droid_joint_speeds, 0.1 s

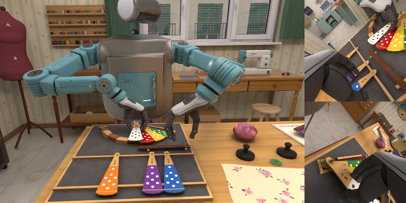R joints 81 33 -86 121 73 -53 -12, 379 2 38, 9 3 -100, -10 99 2, 27, tips 16 25 124, 21 67 126, 4 67 126. L joints 86 34 -66 70 104 -79 -58, 580 159 103, -1 0 -100, 0 100 0, 43, tips 15 -18 124, 21 -76 125, 4 -75 125. Torso joints 226. Base. Camera 1112 49 385, -95 3 -30, 3 100 -1

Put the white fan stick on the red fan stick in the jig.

[0.00, 0.00, 0.00, 0.00, 0.00, 0.00, 0.00, 0.87, -0.010, -0.050, 0.020, 0.000, 0.020, 0.010, 0.000, 0.020, 0.010, 0.00, 0.00, 0.00, 0.00, 0.00, 0.00, 0.00, 0.56, 0.000, 0.000, 0.000, 0.000, 0.000, 0.000, 0.000, 0.000, 0.000, 0.000, 0.000, 0.000, 0.00]
